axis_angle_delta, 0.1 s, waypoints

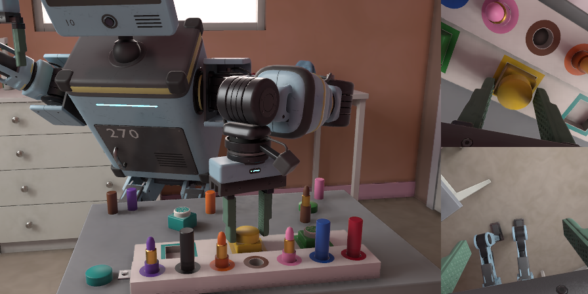R 455 -166 303, 0 0 -100, 0 -100 0, 110. L 606 384 47, 0 0 -100, 58 -81 0, 47. Base. Camera 1234 485 346, -94 -22 -25, -22 98 -1

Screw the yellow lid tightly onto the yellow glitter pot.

right position: 0.0 0.0 0.0
left position: 0.0 0.0 0.0; rotation: 0.00 -0.01 1.00 14.5
base: 0.0 0.0 0.0
